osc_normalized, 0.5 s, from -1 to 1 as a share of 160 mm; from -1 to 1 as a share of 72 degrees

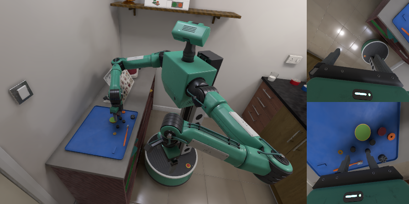R 514 -77 101, 0 -1 -100, -59 -81 0, 52. L 390 449 313, 0 0 -100, 0 -100 0, 110. Base. Camera 598 732 900, -32 -71 -63, -93 36 7

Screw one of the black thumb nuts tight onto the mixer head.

[0.051, 0.129, -0.281, 0.005, 0.000, 0.069, 0.06, -0.001, -0.002, 0.001, 0.000, 0.000, 0.000, -1.00, 0.000, 0.000, 0.000]
